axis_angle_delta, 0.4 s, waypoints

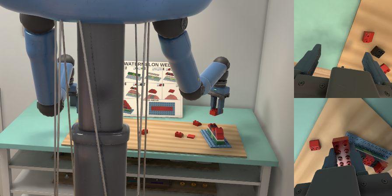R 536 -512 116, 1 0 -100, -77 -64 -1, 30. L 508 194 112, 0 0 -100, 0 -100 0, 94. Base. Camera -1290 -69 767, 95 -6 -31, -5 -100 4

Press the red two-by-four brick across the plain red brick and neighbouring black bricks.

right position: -6.9 1.3 0.0; rotation: 0.00 0.01 1.00 36.0; gripper: 0.0
left position: 0.0 0.0 0.0
base: 0.0 0.0 0.0
